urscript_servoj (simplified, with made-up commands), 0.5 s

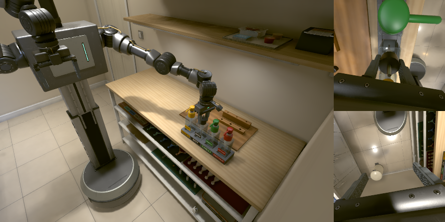R joints 153 13 -121 124 -42 43 -158, 373 -103 510, 0 0 -100, 0 100 0, 110. L joints 66 23 0 16 -57 -80 -155, 673 450 166, 0 0 -100, -18 -98 0, 42. Torso joints 930. Base. Camera 1110 -192 819, -60 51 -61, 66 75 -2
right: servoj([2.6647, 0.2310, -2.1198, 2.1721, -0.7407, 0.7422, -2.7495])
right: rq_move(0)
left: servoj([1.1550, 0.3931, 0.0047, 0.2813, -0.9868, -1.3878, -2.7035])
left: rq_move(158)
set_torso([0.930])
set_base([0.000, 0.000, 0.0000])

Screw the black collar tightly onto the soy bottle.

left: servoj([1.1541, 0.3936, 0.0060, 0.2820, -0.9862, -1.3845, -2.7056])
left: rq_move(132)
set_base([0.000, 0.000, -0.0002])
